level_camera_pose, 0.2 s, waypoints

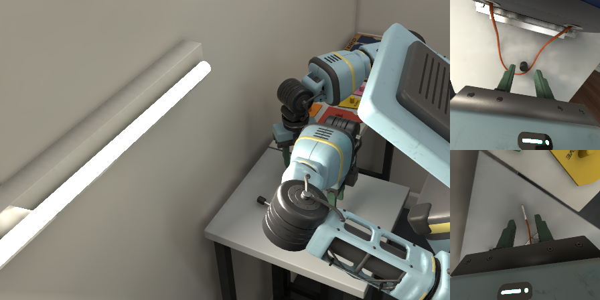R 111 932 1094, 1 100 0, 98 -1 22, 40. L 189 926 925, -1 100 0, 51 1 86, 40. Base. Camera 969, -5 63 78, 100 9 0
R528733524501600500598499522040 L547732481499600500551501586040 B500500500

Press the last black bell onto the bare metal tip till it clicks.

R528734524500600500598501522040 L547731481499600500548500588040
